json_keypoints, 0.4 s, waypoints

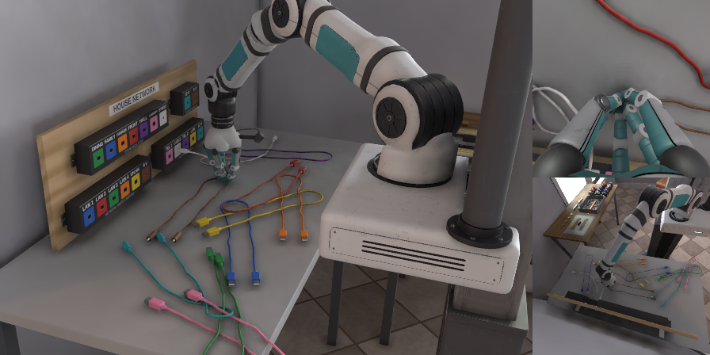R 583 -409 19, -2 -2 -100, 65 76 -3, 0, tips 0 -7 148, 11 -4 148, 4 4 150, -6 6 151, -11 -4 148. Base. Camera -10 988 707, 29 -86 -41, -94 -33 3
{"arm": {"points": [585.3, -406.5, 139.1, 576.4, -416.8, 19.4, 589.3, -401.6, 18.8], "thumb": [0.0, -7.0, 147.9], "index": [10.7, -3.8, 147.8], "middle": [4.0, 4.2, 149.9], "ring": [-6.2, 5.5, 150.9], "little": [-10.5, -4.0, 148.2]}, "base": [0.0, 0.0, 0.000]}

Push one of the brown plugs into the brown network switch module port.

{"arm": {"points": [574.8, -416.2, 138.8, 559.2, -434.1, 19.6, 584.5, -404.4, 18.2], "thumb": [0.0, 9.9, 138.1], "index": [-11.6, 3.8, 133.9], "middle": [-10.6, -16.6, 135.0], "ring": [10.5, -15.8, 135.1], "little": [11.8, 4.3, 133.6]}, "base": [0.0, -0.2, 0.000]}
